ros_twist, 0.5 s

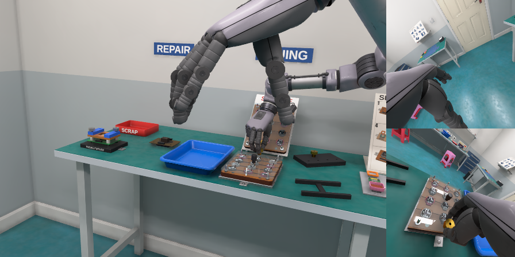R 422 -525 58, -1 -1 -100, 64 77 -1, 16, tips 15 33 123, 22 65 125, 5 63 124, -12 42 57, -28 39 52. L 579 258 347, 0 0 -100, -100 0 0, 96, tips 15 12 123, 26 -105 124, 5 -106 125, -16 -106 122, -40 -102 103. Base. Camera 604 624 421, 6 -97 -25, -100 -7 4

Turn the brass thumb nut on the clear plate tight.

right_twist: {linear: {x: 0.001, y: 0.005, z: 0.000}, angular: {x: 0.00, y: -0.01, z: -1.71}}
right_gripper: {position: 0.002}
right_thumb: {thumb_x: 0.000, thumb_y: 0.000, thumb_z: 0.000}
right_index: {index_x: 0.000, index_y: 0.000, index_z: 0.000}
right_middle: {middle_x: 0.000, middle_y: 0.000, middle_z: 0.000}
right_ring: {ring_x: 0.000, ring_y: 0.000, ring_z: 0.000}
right_little: {little_x: 0.000, little_y: 0.000, little_z: 0.000}
left_twist: {linear: {x: 0.000, y: 0.000, z: 0.000}, angular: {x: 0.00, y: 0.00, z: 0.00}}
left_gripper: {position: 0.096}
left_thumb: {thumb_x: 0.000, thumb_y: 0.000, thumb_z: 0.000}
left_index: {index_x: 0.000, index_y: 0.000, index_z: 0.000}
left_middle: {middle_x: 0.000, middle_y: 0.000, middle_z: 0.000}
left_ring: {ring_x: 0.000, ring_y: 0.000, ring_z: 0.000}
left_little: {little_x: 0.000, little_y: 0.000, little_z: 0.000}
cmd_vel: {linear: {x: 0.000, y: 0.000}, angular: {z: 0.000}}
